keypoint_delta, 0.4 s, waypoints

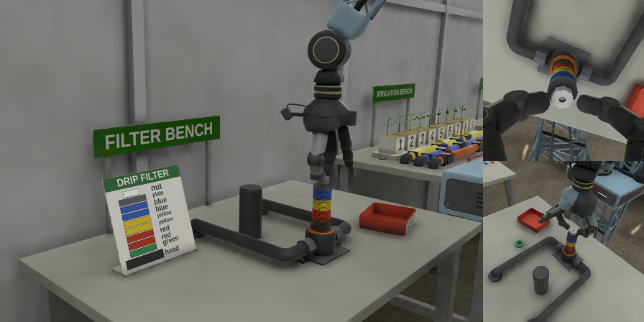R 188 266 1071, 0 100 0, 41 0 91, 31, tips 0 -28 158, 30 124 157, 0 26 160, -30 124 157. Camera 448, 0 21 98, 100 -1 0

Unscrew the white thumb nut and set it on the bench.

R500500498478501530522500474t500500500i500500500m500500500r500500500
